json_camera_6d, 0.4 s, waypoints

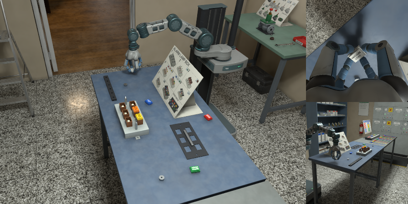R -142 -239 1976, -2 80 60, 46 54 -70, 30, tips 0 -25 156, 29 0 158, 0 24 156, -29 0 158. Base. Camera 1045, 3 -80 -60
{"arm": {"position": [-0.142, -0.239, 1.976], "rotation": [0.887, -0.261, 0.381, 0.462, 0.542, -0.703], "gripper": 0.030, "thumb": [0.000, -0.025, 0.156], "index": [0.029, 0.000, 0.158], "middle": [0.000, 0.024, 0.156], "ring": [-0.029, 0.000, 0.158]}, "base": [0.000, 0.000, 0.000]}

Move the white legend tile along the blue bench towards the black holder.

{"arm": {"position": [-0.147, -0.221, 1.997], "rotation": [0.888, -0.255, 0.382, 0.459, 0.545, -0.702], "gripper": 0.028, "thumb": [0.000, -0.024, 0.156], "index": [0.022, 0.000, 0.155], "middle": [0.000, 0.022, 0.155], "ring": [-0.022, 0.000, 0.155]}, "base": [0.000, 0.000, 0.000]}
